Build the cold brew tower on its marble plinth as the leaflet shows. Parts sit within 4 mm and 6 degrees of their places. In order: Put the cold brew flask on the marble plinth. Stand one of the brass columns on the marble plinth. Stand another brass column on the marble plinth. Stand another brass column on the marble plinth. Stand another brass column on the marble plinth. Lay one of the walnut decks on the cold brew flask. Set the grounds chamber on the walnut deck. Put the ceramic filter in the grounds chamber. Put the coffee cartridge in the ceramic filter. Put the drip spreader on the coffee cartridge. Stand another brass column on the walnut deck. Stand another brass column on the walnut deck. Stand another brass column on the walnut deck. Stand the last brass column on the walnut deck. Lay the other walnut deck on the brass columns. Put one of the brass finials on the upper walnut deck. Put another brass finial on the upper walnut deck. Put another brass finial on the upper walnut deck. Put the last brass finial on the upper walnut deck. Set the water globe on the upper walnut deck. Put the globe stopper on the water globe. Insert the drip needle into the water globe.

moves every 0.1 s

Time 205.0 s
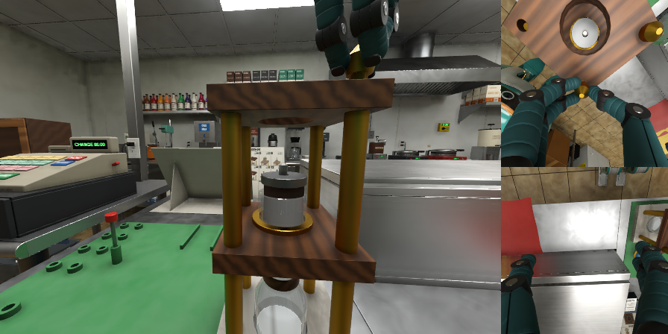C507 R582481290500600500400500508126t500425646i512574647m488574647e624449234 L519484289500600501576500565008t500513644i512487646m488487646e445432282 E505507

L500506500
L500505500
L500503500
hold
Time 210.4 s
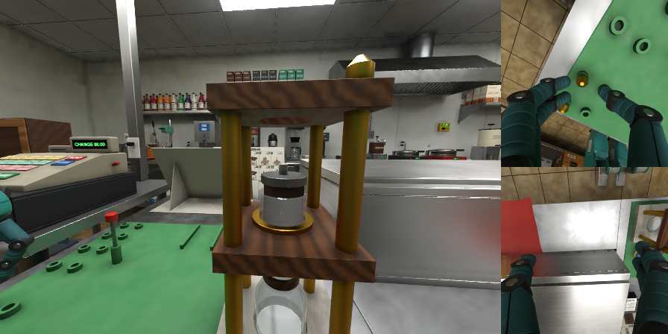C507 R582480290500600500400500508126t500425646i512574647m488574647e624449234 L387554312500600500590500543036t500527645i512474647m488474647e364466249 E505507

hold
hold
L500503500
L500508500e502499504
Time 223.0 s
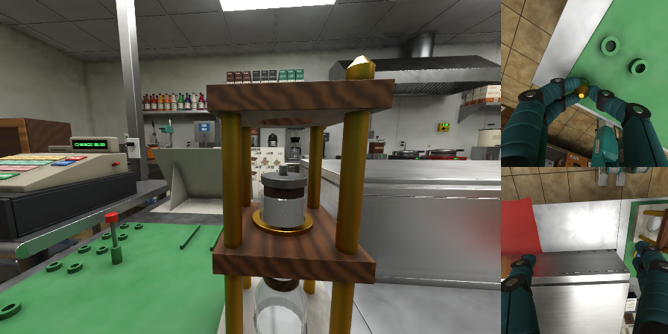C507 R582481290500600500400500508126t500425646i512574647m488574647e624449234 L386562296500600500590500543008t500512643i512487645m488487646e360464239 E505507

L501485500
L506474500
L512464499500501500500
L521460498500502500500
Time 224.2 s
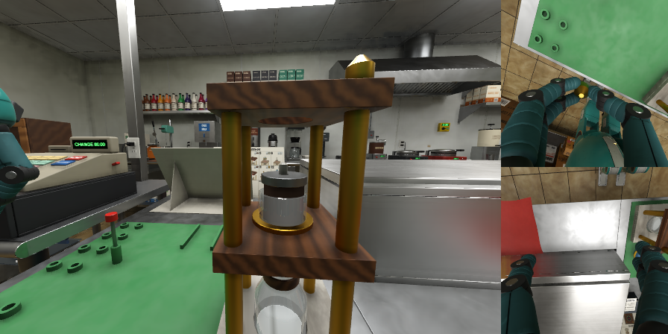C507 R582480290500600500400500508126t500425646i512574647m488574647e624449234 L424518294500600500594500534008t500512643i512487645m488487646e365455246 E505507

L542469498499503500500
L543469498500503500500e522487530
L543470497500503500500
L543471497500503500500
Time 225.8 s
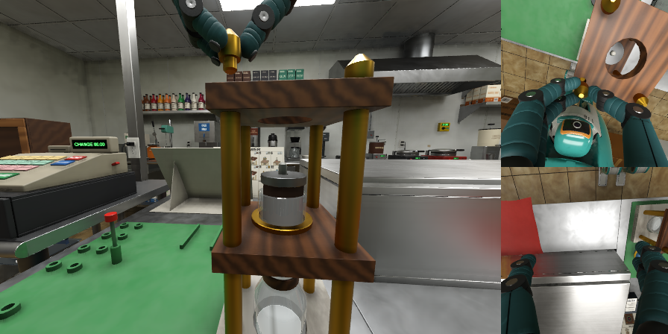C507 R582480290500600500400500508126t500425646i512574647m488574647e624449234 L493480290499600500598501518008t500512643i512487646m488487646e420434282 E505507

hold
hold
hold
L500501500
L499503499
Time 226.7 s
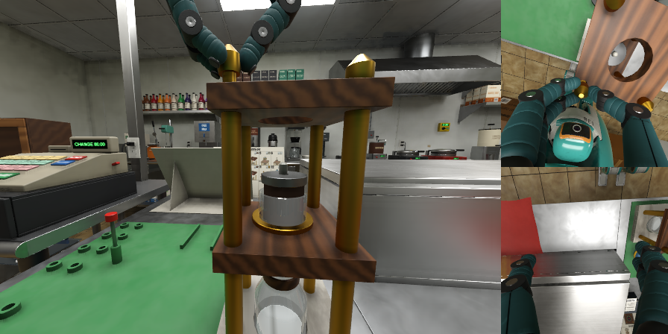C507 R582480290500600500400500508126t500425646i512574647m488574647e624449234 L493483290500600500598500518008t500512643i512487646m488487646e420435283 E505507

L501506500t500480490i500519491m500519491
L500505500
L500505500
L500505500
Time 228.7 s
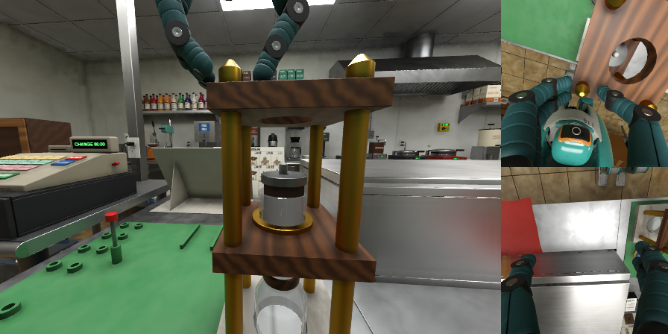C507 R582480290500600500400500508126t500425646i512574647m488574647e624449234 L493485290500600500598500518033t500526646i512476646m488475647e420436283 E505507

L500480500t500503500i500496500m500497500
L500482500t500511500i500488500m500489500
L500488499t500517500i500483500m500484500
L500494500i500486500
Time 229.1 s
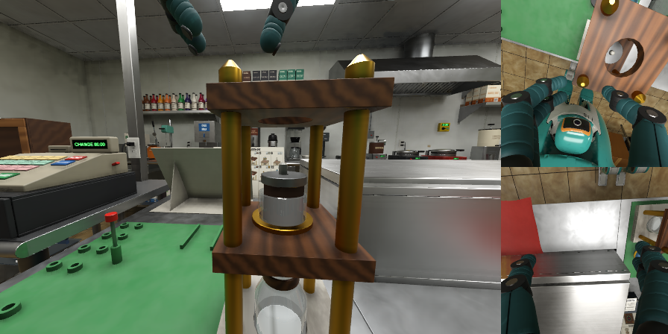C507 R582480290500600500400500508126t500425646i512574647m488574647e624449234 L493477290500600500598500518052t500535646i512466647m488466647e421434282 E505507

hold
hold
hold
hold
L499500500 B500500499
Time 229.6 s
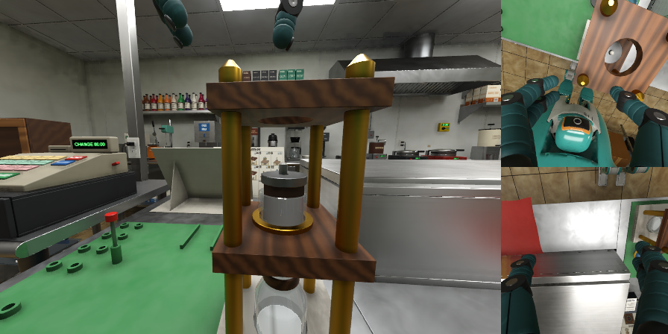C507 R582480290500600500400500508126t500425646i512574647m488574647e624449234 L493477290500600500598500518068t500543646i512458647m488458647e421433282 E505507

L498500500500499500500 B500500497
L496500500 B500500494
L494501500500498500500 B500500491
L492500499500497500500 B500500488
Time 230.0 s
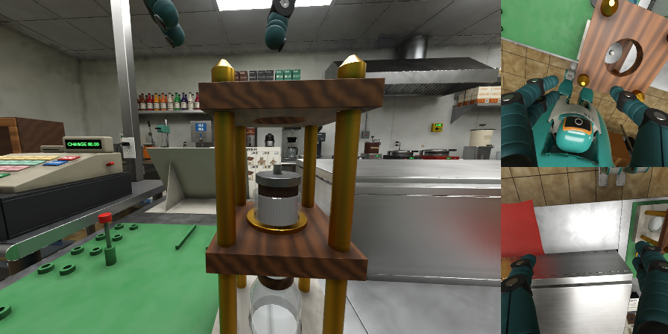C507 R582480290500600500400500508126t500425646i512574647m488574647e624449234 L491477290500600500598500520068t500543646i512458647m488458647e419433281 E505507

L491500499500497500500 B500500486
L490500500500497500500 B500500484
L489500500500497501500 B500500482
L488500499500496501500 B500500481
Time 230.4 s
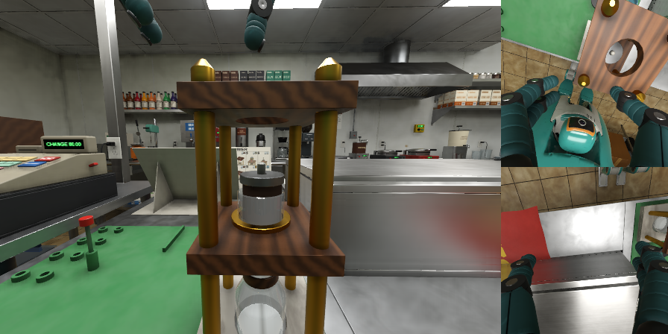C507 R582480290500600500400500508126t500425646i512574647m488574647e624449235 L486477290499600500597501525068t500543646i512458647m488458647e414434280 E505507

L487500499500496500500 B500500480
L486500499500495500500e485498493 B500500478
L486500498500495500500 B500500477
L487500497500496500500 B500500477
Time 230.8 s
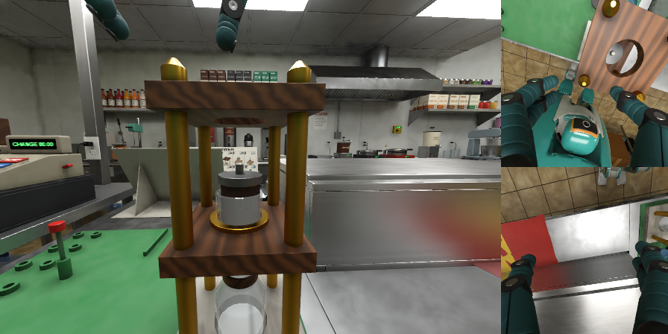C507 R582480290500600500400500508126t500425646i512574647m488574647e624449235 L480477289499600500595501532068t500543646i512458647m488458647e409433277 E505507

L487500498500496500500 B500500478
L486500498500495500500 B500500478
L486500497500495500500 B500499478
L487500497499496500500 B500499478
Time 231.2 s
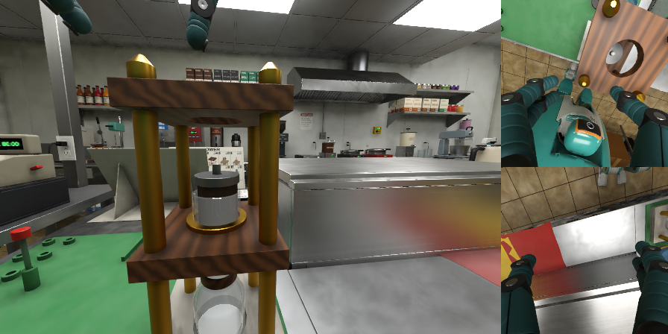C507 R582480290500600500400500508126t500425646i512574647m488574647e624449235 L474477288500600500592500539068t500543646i512458647m488458647e403434275 E505507

L489500497499496500500 B500500480
L489500498500496500500 B500500482
L489500498500497500500 B500500484
L491500497500497500500 B500500485
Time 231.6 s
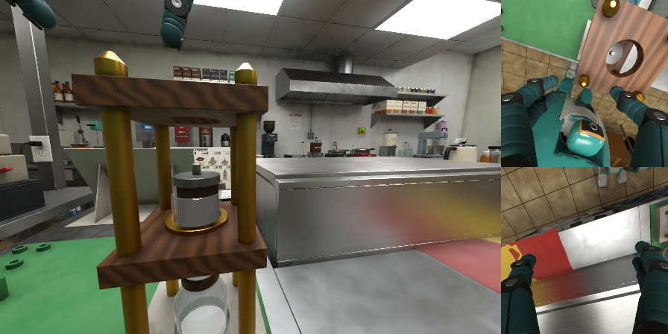C507 R582480290500600500400500508126t500425646i512574647m488574647e624449234 L470477287500600499590500543068t500543646i512458647m488458647e398434272 E505507

L493500497 B499500487
L494500498500498500500 B500500490
L496500499 B500500493
L497500500 B500500495
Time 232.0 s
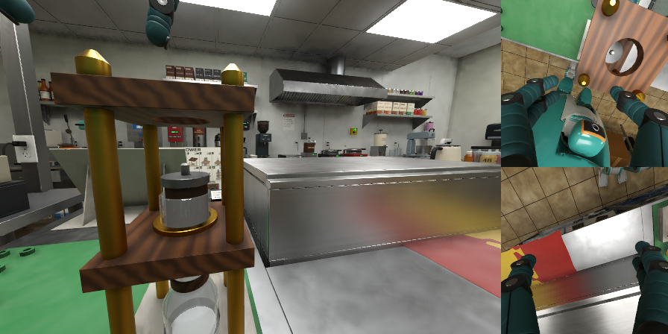C507 R582480290500600500400500508126t500425646i512574647m488574647e624449234 L467477286500600500589500546068t500543646i512458647m488458647e396434271 E505507

hold
hold
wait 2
E505500
E525500
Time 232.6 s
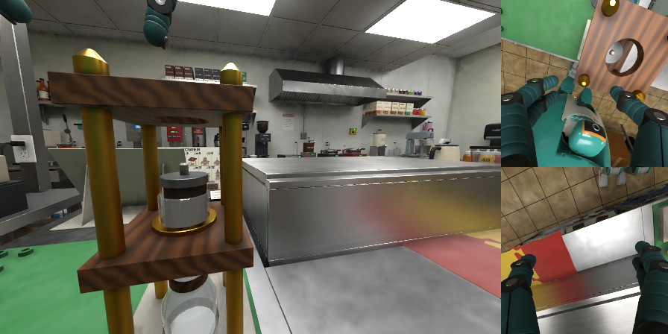C507 R582480290500600500400500509126t500425646i512574647m488574647e624449233 L467477286500600500589500545068t500543646i512458647m488458647e396435272 E505507

E551500
E570500
E567500
E545500
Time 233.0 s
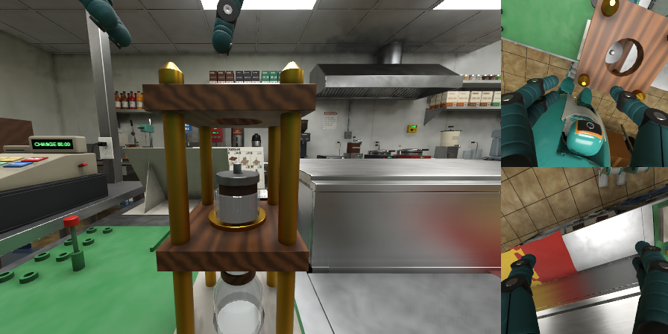C507 R594480267500600500405500533126t500425646i512574647m488574647e621449202 L482477292500600500598500522068t500543646i512458647m488458647e410435295 E519507

hold
hold
hold
hold
hold
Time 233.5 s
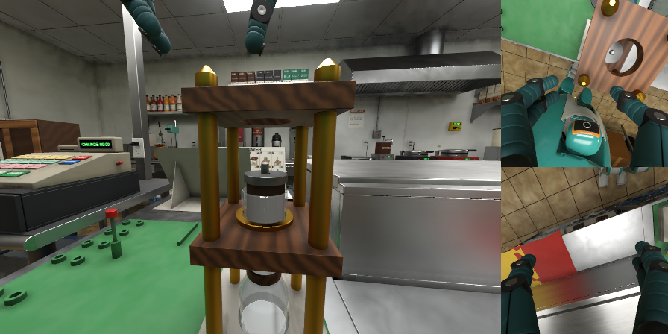C507 R597480259500600500408500540126t500425646i512574647m488574647e619449192 L487477293500600500599500514068t500543646i512458647m488458647e415435302 E524507

hold
L502495504500499500500
L505491510500497500500
L513491522500493500500
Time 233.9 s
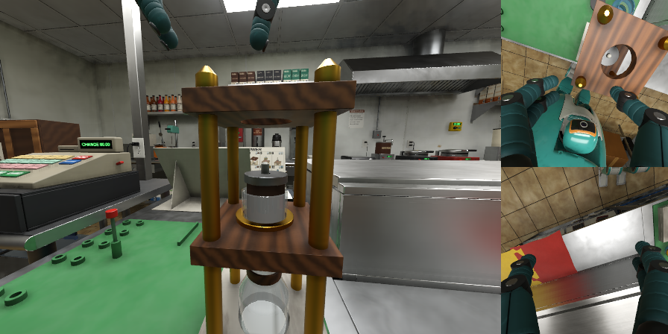C507 R597480259500600500408500540126t500425646i512574647m488574647e619449192 L489475296500600500598500518068t500543646i512458647m488458647e416434302 E524507

L520492535500489500500
L524496543500486500500
L525500547501485500500
L526506547501485500500
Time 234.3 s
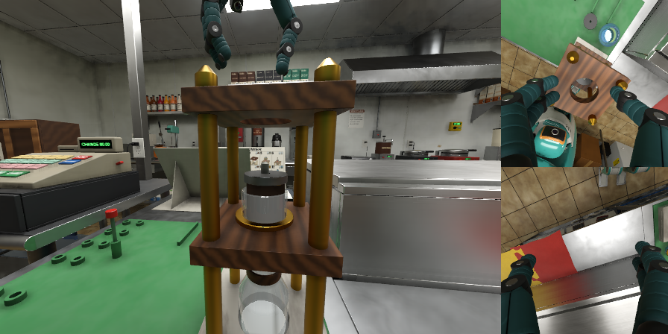C507 R597480259500600500408500540126t500425646i512574647m488574647e619449192 L499473315500600499593501538068t500543646i512458647m488458647e427435304 E524507

L525513545501485500500e530506505
L524522543501486499500e527509505
L522529539501487499500
L518538533501489500500
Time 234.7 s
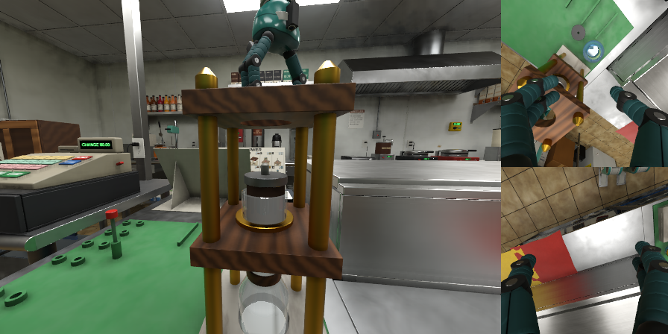C507 R597481259500600500408500540126t500425646i512574647m488574647e619449192 L509484333500600499583501556068t500543646i512458647m488458647e440440307 E524507

L515542527501492500500
L510538518501495499500
L505533509501497499500
L501536503
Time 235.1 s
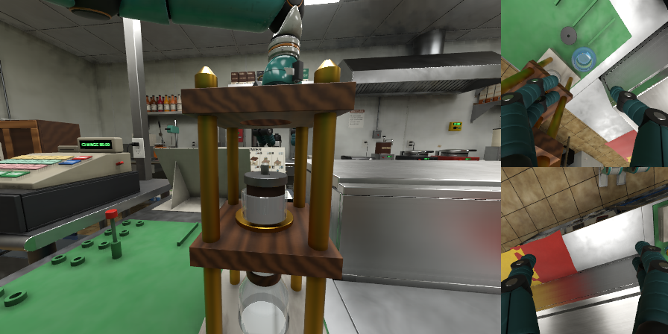C507 R597481259500600500408500540126t500425646i512574647m488574647e619449192 L512501340500600500578500562068t500543646i512458647m488458647e444448310 E524507

L500544500
L500550501
L500552501
L500551500
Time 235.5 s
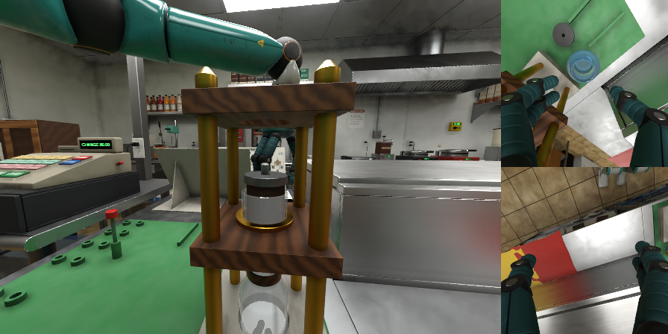C507 R597481259500600500408500540126t500425646i512574647m488574647e619449192 L512523340500600500579500562068t500543646i512458647m488458647e443458313 E524507

L500546499
L500534499
L500521500
L500510500
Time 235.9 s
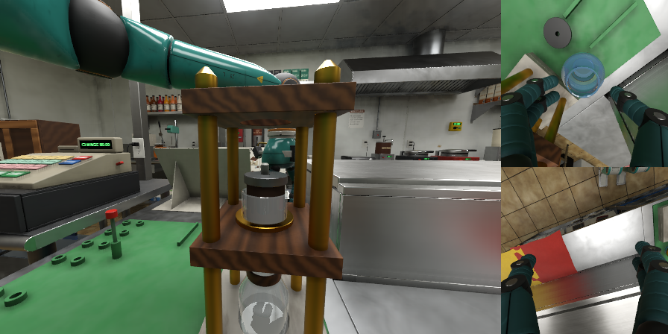C507 R597481259500600500408500540126t500425646i512574647m488574647e619449192 L512536339500600500579500562068t500543646i512458647m488458647e443466315 E524507

hold
hold
hold
L500507500
L500514500t500496500i500504500m500504500
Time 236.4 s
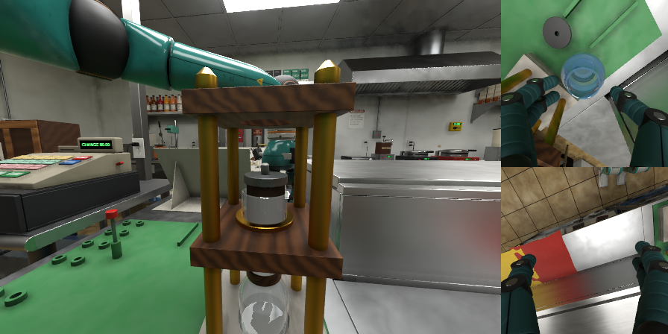C507 R597481259500600500408500540126t500425646i512574647m488574647e619449192 L512537339500600500579500562068t500543646i512458647m488458647e443467315 E524507

L500518500t500488500i500512500m500512500e502505501
L500516500t500488500i500512500
L501509500t500497500i500502500m500502500
L500503500t500490497i500508498m500508498
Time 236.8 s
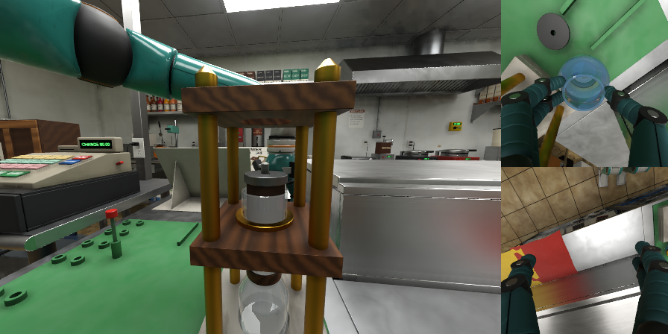C507 R597481259500600500408500540126t500425646i512574647m488574647e619449192 L512543339500600500579500562049t500533646i512467647m488467647e444469315 E524507

Lt500481494i500514496m500515496
Lt500475492i500520495m500521495
Lt500475492i500520495m500520495
Lt500473491i500522495m500523494
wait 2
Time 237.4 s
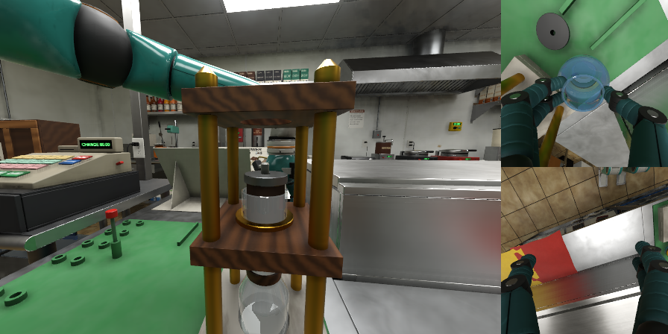C507 R597481259500600500408500540126t500425646i512574647m488574647e619449192 L512544339500600500579500562044t500530645i512469646m488469646e444469315 E524507

L500493500
L500485500
L501471500
L500459499
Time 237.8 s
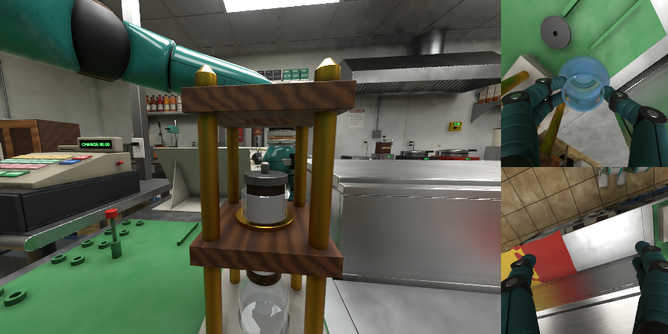C507 R597480259500600500408500540126t500425646i512574647m488574647e619449192 L512537339500600500579500562044t500530645i512469646m488469646e443466315 E524507

L500450500
L500449500
L500448500
L500447500
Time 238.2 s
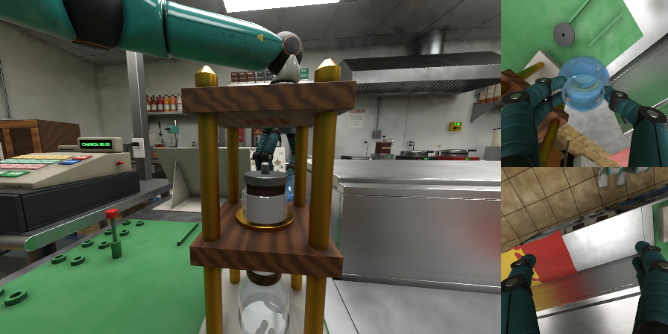C507 R597481259500600500408500540126t500425646i512574647m488574647e619449192 L512515339500600500579500562044t500530645i512469646m488469646e443455313 E524507

L500447499
L500448499
L500450500
L500452500
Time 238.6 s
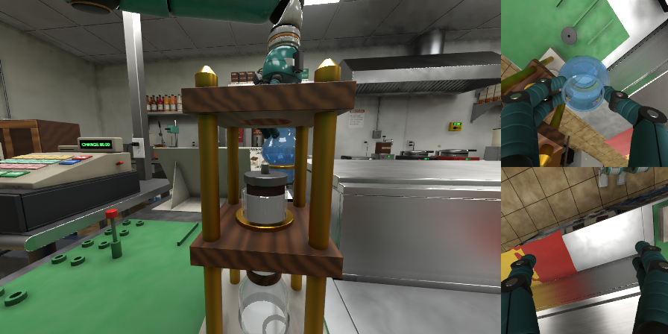C507 R597481259500600500408500540126t500425646i512574647m488574647e619449192 L512492339500600500579500562044t500530645i512469646m488469646e445446309 E524507

L500454497
L499456493500501500500
L496455487500503500500
L494453481500504500500e500471484
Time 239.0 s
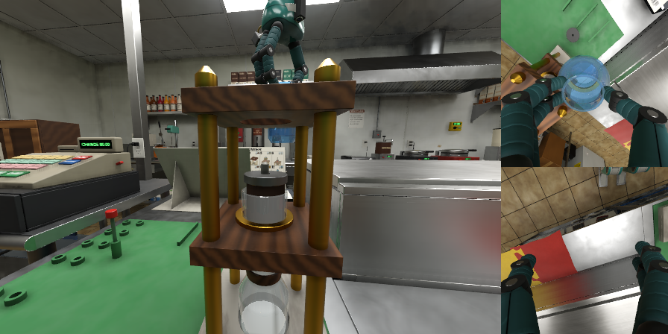C507 R597481259500600500408500540126t500425646i512574647m488574647e619449192 L512472336500600500580500560044t500530645i512469646m488469646e448437305 E524507

L492456474501505500500e493465480
L490463467501507500500e486468481
L487477460500509500500e478479488
L485491456499509500500e472490495
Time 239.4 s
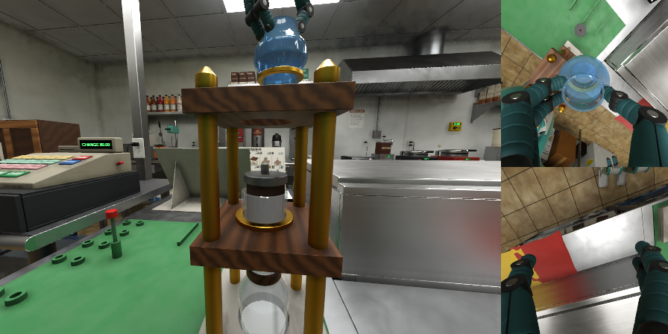C507 R597481259500600500408500540126t500425646i512574647m488574647e619449193 L507457322500600501586499551044t500530645i512469646m488469646e442425298 E524507

L486503457499509500500e472495497
L488512461500508500500
L491512471500506500500
L495509484499504500500
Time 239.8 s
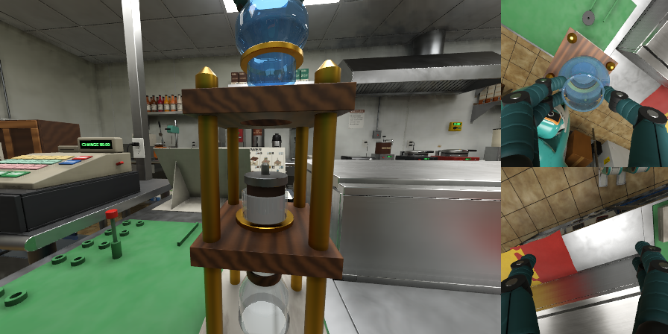C507 R597481259500600500408500540126t500425646i512574647m488574647e619449192 L502460306501600501591499541044t500530645i512469646m488469646e431423297 E524507

L498504494
hold
hold
hold
